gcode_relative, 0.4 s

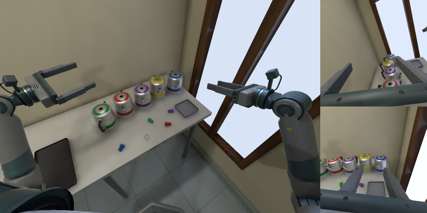R 639 -116 284, 64 70 -33, 68 -71 -19, 58. L 520 428 336, 87 -49 -7, -50 -84 -22, 128. Camera 131 18 663, 65 15 -74, 22 -98 0

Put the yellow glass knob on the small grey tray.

T1 G91 G1 X35.8 Y80.8 Z-20.9 A-6.1 B1.6 C-4.1 S57.8
T2 G91 G1 X0.0 Y0.6 Z-0.2
